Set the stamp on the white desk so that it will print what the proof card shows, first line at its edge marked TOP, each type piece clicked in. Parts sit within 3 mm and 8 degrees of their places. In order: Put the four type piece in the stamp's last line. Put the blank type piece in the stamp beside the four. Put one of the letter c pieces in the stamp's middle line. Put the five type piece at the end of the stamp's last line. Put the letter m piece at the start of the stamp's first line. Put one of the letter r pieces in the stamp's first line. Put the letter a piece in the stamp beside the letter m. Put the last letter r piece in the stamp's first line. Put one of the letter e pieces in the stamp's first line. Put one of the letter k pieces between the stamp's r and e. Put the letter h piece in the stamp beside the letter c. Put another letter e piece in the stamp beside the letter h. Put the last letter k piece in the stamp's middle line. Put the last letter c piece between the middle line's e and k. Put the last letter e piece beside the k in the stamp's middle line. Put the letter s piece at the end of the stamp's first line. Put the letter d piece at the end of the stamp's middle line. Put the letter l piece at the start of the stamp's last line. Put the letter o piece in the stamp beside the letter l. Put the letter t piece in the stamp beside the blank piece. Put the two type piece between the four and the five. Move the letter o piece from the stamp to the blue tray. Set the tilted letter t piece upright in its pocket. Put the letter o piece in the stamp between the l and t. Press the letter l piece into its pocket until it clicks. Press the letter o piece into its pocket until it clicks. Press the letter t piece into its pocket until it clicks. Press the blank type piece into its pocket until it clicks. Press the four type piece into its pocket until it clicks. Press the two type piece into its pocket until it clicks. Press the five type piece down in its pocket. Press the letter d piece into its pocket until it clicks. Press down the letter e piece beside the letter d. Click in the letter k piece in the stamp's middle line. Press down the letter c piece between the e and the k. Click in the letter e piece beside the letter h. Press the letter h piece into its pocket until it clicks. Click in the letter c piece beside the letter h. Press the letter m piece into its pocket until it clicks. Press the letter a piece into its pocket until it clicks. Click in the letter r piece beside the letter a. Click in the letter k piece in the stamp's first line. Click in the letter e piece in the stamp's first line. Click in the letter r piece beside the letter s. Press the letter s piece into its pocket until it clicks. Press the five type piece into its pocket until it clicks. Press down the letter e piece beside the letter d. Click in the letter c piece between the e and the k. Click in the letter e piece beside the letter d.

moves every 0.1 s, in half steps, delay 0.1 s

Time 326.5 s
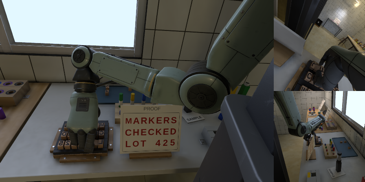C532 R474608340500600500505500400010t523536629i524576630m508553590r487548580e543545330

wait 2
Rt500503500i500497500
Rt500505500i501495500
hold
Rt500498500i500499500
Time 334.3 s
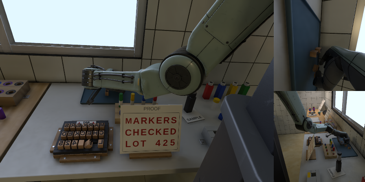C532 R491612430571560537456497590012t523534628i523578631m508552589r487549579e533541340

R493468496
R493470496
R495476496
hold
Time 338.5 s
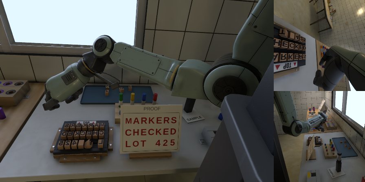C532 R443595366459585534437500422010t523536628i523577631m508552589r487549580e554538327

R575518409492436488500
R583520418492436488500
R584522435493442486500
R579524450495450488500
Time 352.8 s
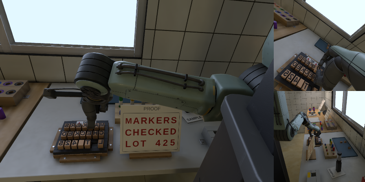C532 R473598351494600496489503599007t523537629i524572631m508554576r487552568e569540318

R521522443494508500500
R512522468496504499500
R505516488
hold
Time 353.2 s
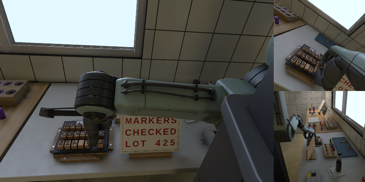C532 R477602340494600495495505600007t523537629i524572631m508554576r487552568e572540318

R500502500
hold
hold
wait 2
R500504500501498498500
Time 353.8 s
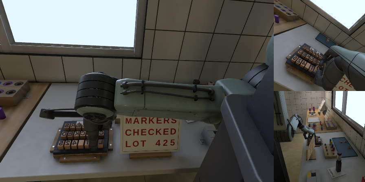C532 R477603340494600494494505600007t523537629i524572631m508554576r487552568e572540318

R502508501500496497500
R502514501500496497500
R503518500
R501516498
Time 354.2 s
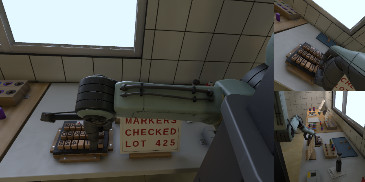C532 R477605340496600494492505600007t523537629i524573631m508554576r487552568e572540318

R500512500
R500510500
R500508500
hold
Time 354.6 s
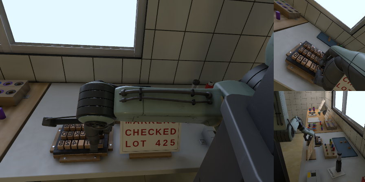C532 R477608340496600494492505600007t523537629i524573631m508554576r487552568e572540318

hold
R500504500
hold
R500504503
hold
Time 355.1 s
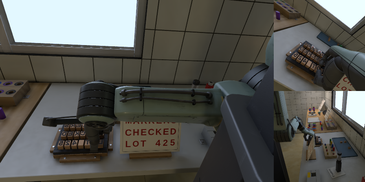C532 R477608340496600494492505600007t523537629i524573631m508554576r487552568e572540318

R500504500
hold
hold
Rt500507497i501495497
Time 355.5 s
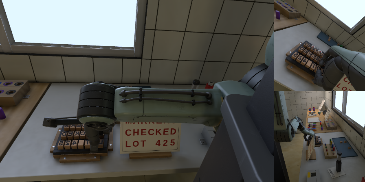C532 R477608340496600494492505600007t523537629i524572631m508554576r487552568e572540318

Rt500502499i500498499
Rt500499500i500501500
hold
Rt500499500i500502500
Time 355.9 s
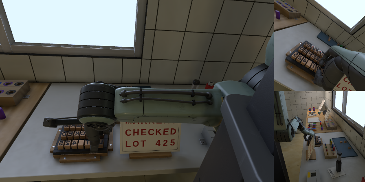C532 R477608340496600494492505600007t523537629i524572631m508554576r487552568e572540318

Rt500498500
Rt500496500i499504500
Rt500497500i499505500
Rt500499500i499505501
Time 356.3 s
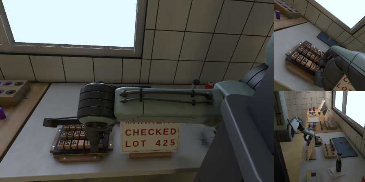C532 R477608340496600494492505600010t522535629i524574631m508554576r487552568e572540318

hold
R499500502
R499494502
R500486500
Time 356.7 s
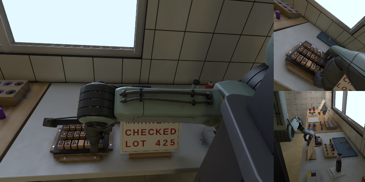C532 R477608340496600495492505600013t522534629i523577630m508554576r487552568e572540318

R500474500
R500464500m500499504r500498504
R500460500i500499499m500500507r500499506
R500462500t500501499m500500507r500499506
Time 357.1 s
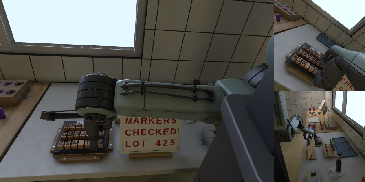C532 R477603340496600494492505600014t522534629i523579631m508553577r487551569e572540318

R500474500m500500507r500499506
R500486500m500499506r500498505
R500494500r500499504
Rm500500502
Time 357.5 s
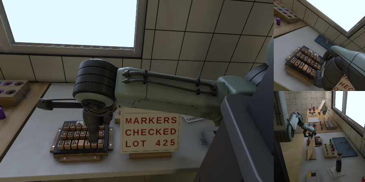C532 R477597340496600494492505600012t522534628i523578630m508553586r487549576e572540318

Rm500500501
Rr500500501
hold
Rt500497506i499505507
Rt500484516i497519517
Rt500471520i497535518
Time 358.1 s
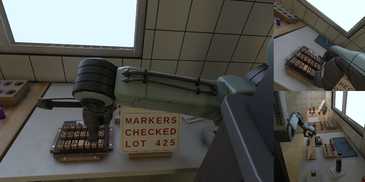C532 R477596340496600494492505600016t522532633i522582636m508552589r487548580e572540318

Rt499463512i498534509
Rt499471503i500524500
Rt497484499
Rt498493498
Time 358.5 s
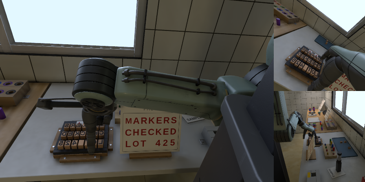C532 R477596340496600494492505600074t522494649i519622649m508552589r487548580e572540318

hold
hold
hold
hold
R499498502500496500500t500508502i500497501
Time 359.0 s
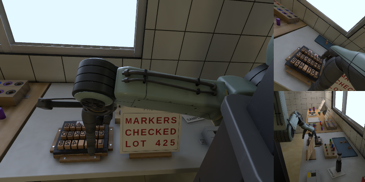C532 R477596340496600494492505600082t520487647i520624649m508552589r487548580e572540318

R496498502500490500500t500512501i500494501
R492498503500476500500t500513501i500491501
R486496507503462500500t500511500i500490500
R482496511503452500500t500510500i500490500
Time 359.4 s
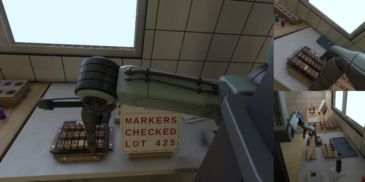C532 R476596341497600494483505598066t520499649i520616650m508552589r487548580e574540318

R478498513500444500500t500511500i500490500
R477498511502444501500t500511500i500490500
R478498510502446501500t500511500i500490500
R481500510502448501500t500510500i500490500
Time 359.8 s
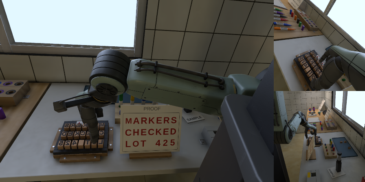C532 R472595343500600494446504584046t520512649i520603650m508552589r487548580e578539317

R481500510502450501500t500509500i500490500
R481500510502452501500t500509500i500490500
R481500510502454501500t500509500i500490500
R482500508502456501500t499509500i500489500
